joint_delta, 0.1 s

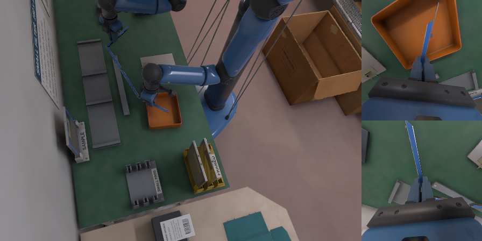R joints -1 9 98 0 -108 -35, 490 -211 71, 0 0 -100, -58 81 0, 9. L joints -6 -1 110 0 -109 -40, 423 180 68, 0 0 -100, 72 70 0, 9. Torso joints 702. Base. Camera 600 696 1082, -24 -35 -90, -93 35 12

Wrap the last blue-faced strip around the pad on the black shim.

R471474533502492633491 L482436566501497632491 B500500500
